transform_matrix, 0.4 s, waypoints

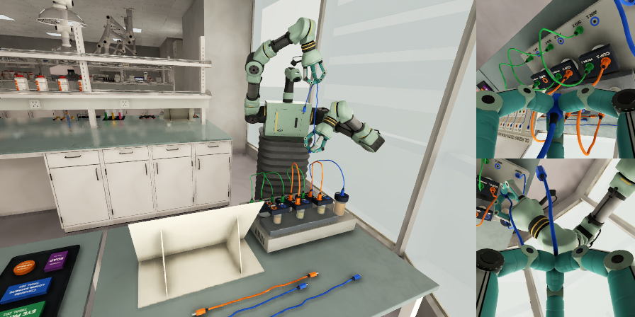R 392 58 647, -14 39 -91, -30 86 42, 0, tips 0 -9 133, 6 4 133, -6 3 133. L 444 56 329, 14 -50 -86, -30 80 -52, 8, tips 0 12 132, 9 -6 132, -11 -7 132. Base. Camera 1542 -281 658, -94 -1 -33, -3 100 4
right matrix: -0.943 -0.304 -0.136 0.392 -0.333 0.857 0.394 0.058 -0.004 0.417 -0.909 0.647; gripper: 0.000; thumb: 0.000 -0.009 0.133; index: 0.006 0.004 0.133; middle: -0.006 0.003 0.133
left matrix: -0.944 -0.298 0.140 0.444 -0.327 0.804 -0.497 0.056 0.036 -0.515 -0.856 0.329; gripper: 0.008; thumb: 0.000 0.012 0.132; index: 0.009 -0.006 0.132; middle: -0.011 -0.007 0.132
base: 0.000 0.000 0.000

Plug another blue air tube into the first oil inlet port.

right matrix: -0.943 -0.303 -0.136 0.396 -0.332 0.858 0.391 0.059 -0.002 0.414 -0.910 0.645; gripper: 0.013; thumb: 0.000 0.008 0.119; index: -0.015 -0.009 0.110; middle: 0.016 -0.009 0.110
left matrix: -0.944 -0.298 0.139 0.446 -0.327 0.802 -0.500 0.057 0.038 -0.518 -0.855 0.328; gripper: 0.000; thumb: 0.000 0.000 0.122; index: -0.014 0.003 0.113; middle: 0.012 0.001 0.112
base: -0.001 0.001 0.001
